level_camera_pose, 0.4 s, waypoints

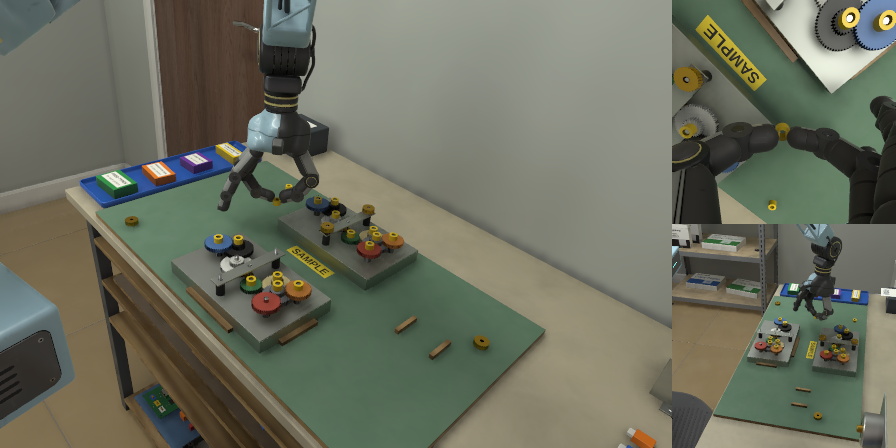R -66 496 847, 0 100 -10, -100 0 0, 7, tips 0 -17 158, 30 95 176, 0 13 160, -30 97 175. Camera 596, 5 54 84, 99 -10 0
R484624462500600490400500500007t500500500i500500500m500500500r500500500

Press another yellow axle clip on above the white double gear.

R475622438503599490405500470000t500506496m500491495r500499501
